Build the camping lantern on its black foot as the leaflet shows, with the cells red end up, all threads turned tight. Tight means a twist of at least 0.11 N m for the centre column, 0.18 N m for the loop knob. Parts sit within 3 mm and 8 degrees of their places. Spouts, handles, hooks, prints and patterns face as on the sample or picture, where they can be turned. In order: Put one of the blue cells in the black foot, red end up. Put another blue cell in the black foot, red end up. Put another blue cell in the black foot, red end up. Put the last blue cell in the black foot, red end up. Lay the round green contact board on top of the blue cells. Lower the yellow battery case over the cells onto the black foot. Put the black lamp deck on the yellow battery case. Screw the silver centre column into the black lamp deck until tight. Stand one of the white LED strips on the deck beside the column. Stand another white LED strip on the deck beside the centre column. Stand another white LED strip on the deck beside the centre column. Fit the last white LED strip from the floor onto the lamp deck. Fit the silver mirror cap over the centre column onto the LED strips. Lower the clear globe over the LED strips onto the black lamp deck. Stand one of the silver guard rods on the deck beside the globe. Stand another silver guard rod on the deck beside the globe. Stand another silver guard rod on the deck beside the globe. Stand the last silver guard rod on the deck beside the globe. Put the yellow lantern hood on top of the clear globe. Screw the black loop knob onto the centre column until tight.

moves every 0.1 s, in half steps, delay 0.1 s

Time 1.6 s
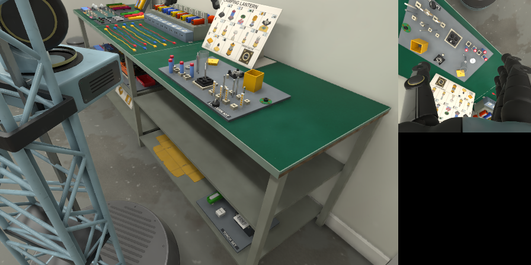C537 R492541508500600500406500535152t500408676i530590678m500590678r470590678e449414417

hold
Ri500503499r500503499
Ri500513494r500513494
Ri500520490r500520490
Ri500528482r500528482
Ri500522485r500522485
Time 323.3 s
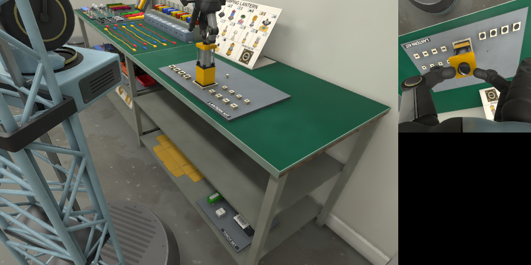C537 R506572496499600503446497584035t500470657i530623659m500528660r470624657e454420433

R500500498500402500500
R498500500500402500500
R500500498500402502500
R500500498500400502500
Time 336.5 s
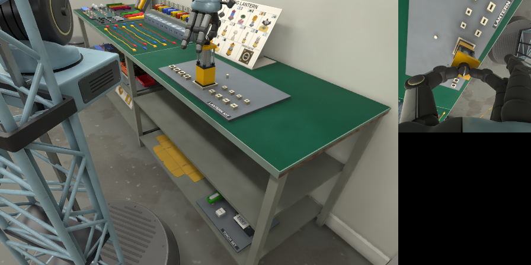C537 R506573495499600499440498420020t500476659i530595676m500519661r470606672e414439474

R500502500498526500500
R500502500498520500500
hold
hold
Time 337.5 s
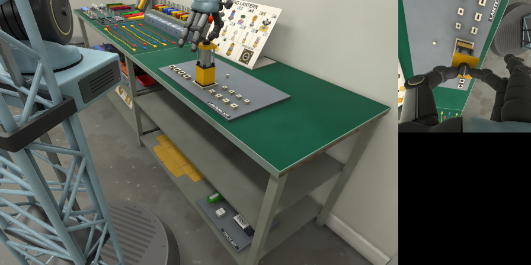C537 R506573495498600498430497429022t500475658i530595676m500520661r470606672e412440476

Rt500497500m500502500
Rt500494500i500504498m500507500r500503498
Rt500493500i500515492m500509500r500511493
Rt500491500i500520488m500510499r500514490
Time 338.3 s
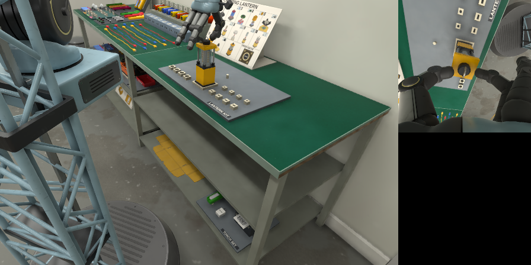C537 R506573495498600498429497429043t500465658i530620661m500532660r470621660e413441476

R500498500i500502498
Ri500502498
Ri500504496
R498490498r500503497
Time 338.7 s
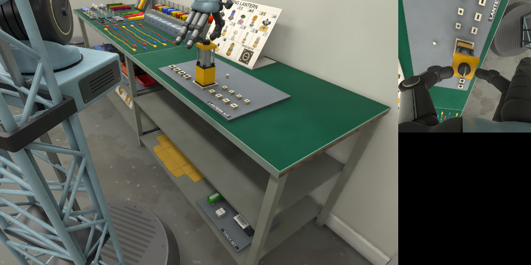C537 R506573495498600498429497429044t500465658i530621660m500532660r470619662e412440476

R496476496r500503497
R489452485502500500500i500503497r500503497
R479432472502500498500r500503497e464458454
R472424461r500503497
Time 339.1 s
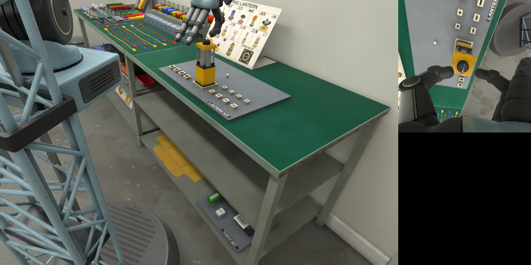C537 R504564492499600499429499429044t500465658i530621660m500532660r470617664e408435470

R466430456i500503497r500504496
R468452459500500500500
R472474461r500506495
R477498472500500498500i500503497
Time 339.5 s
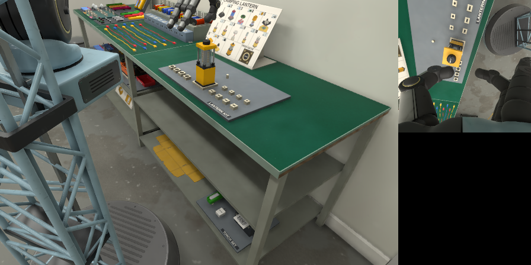C537 R497553484500600500429500429044t500465658i530620661m500532660r470616665e401426458

R488516483
R495518491r500505496
Ri500503497r500505496
Rr500505496
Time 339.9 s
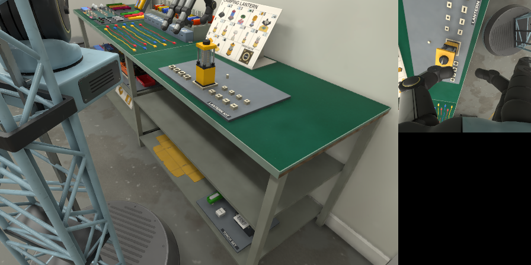C537 R496556481501600500429501429044t500465658i530619662m500532660r470619662e400425457

Ri500503497r500505496
Ri500503497
hold
hold
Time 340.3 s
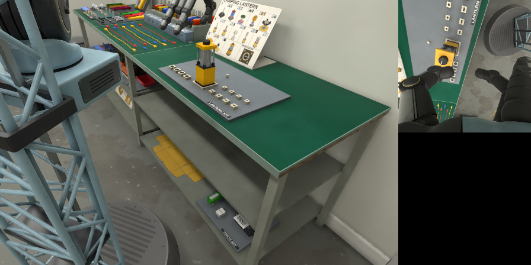C537 R496556481501600500429501429044t500465658i530615665m500532660r470623659e400425457

Rr500502498
Ri500506495
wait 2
Ri500505496
Ri500505496r500503497
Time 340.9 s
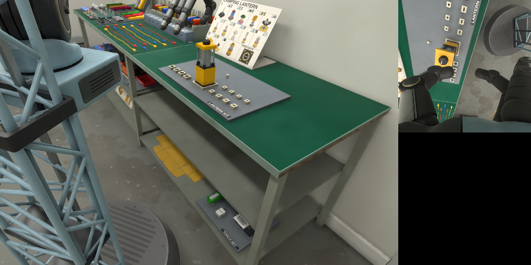C537 R496556481501600500429501429044t500465658i530618663m500532660r470623659e400425457

Ri500505496
Ri500504496
Ri500503497
hold
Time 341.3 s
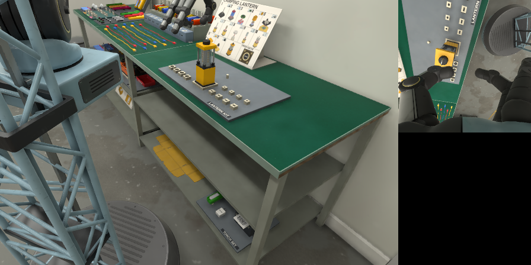C537 R496556481501600500429501429044t500465658i530623658m500532660r470622659e400425457

done
